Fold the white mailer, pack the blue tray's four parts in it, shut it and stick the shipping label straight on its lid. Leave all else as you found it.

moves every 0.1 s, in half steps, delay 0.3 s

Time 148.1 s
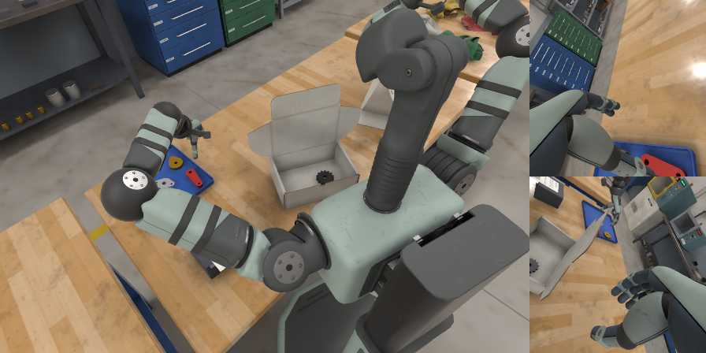C550 R566612456500600500400500506044t512512605i518568605m503568605r489568602e618583398 L431665424500600499498499400081t512508604i520413605m506413605r492466555e430604331

L420548545502460499500
L440536536503470501500
L469518519501484502500
L494504505501494502500
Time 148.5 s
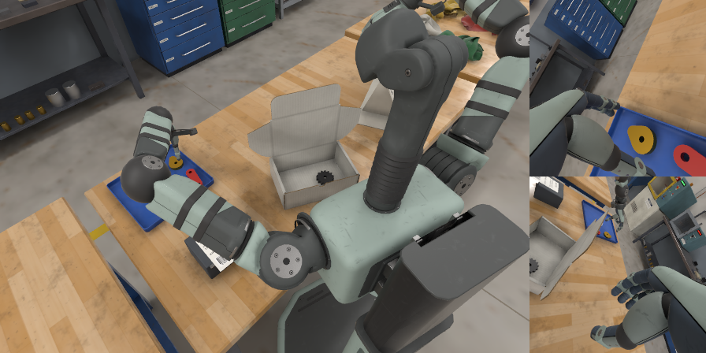C550 R566612456500600500400500506044t512512605i518568605m503568605r489568602e618583398 L408678435501600499535499406081t512508604i520413605m506413605r492466555e431611346

hold
hold
hold
hold
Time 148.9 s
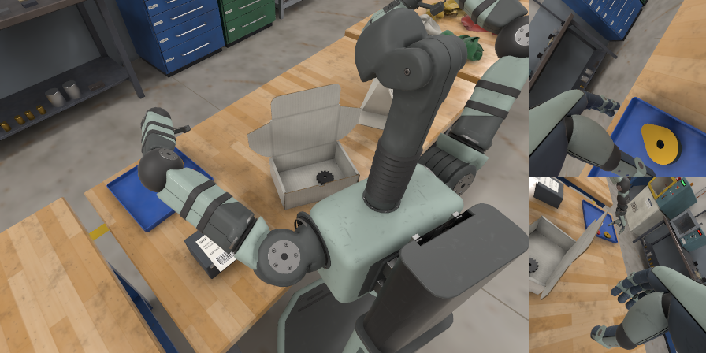C550 R566612456500600500400500506044t512512605i518568605m503568605r489568602e618583398 L399683440500600500548499412081t512508604i520413605m506413605r492466555e434617354

L503530496500504500500t500499500i500501500m500501500
L505560496500506500500
L502560495500504500500
L501544497
